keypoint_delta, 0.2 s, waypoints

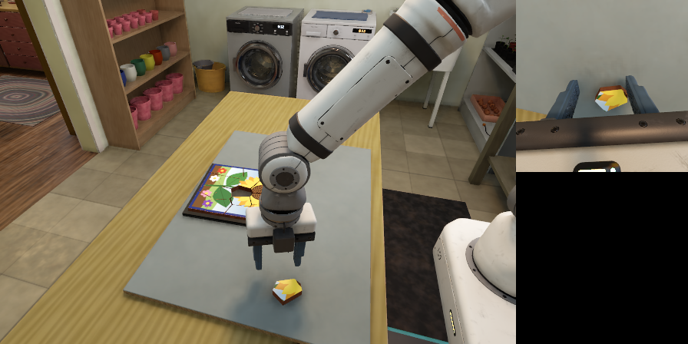R 34 481 371, 0 100 1, 99 0 11, 61. Camera 539, 0 60 80, 100 1 0

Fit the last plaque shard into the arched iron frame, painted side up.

R512510469502501501502500496
